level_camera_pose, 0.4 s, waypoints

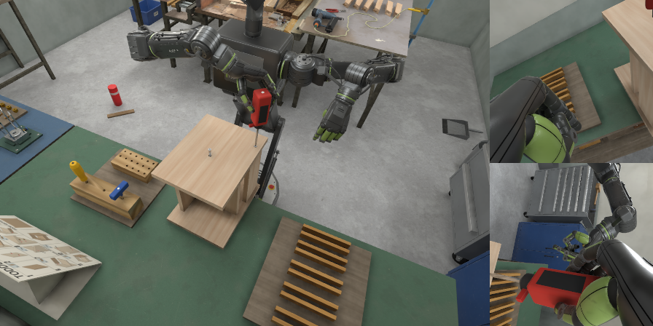R 71 505 636, 34 72 -60, 87 0 50, 36, tips 16 22 124, 22 74 125, 5 73 125, -12 71 122, -28 88 110. L 269 621 634, -22 97 7, 34 1 94, 0, tips 21 -44 80, 18 -48 125, 7 -44 74, -10 -40 67, -22 -39 59. Base. Camera 1778, 4 77 64, 100 -6 0
R518626409534572440587500550036t500500500i500500500m500500500r500500500l500500500 L567655408478597507534501594000t500500500i500500500m500500500r500500500l500500500 B500500500

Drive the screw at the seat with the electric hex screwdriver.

R518627409535572440587500550021t503535487i499481496m500489496r500496499 Lt500499501i499499500
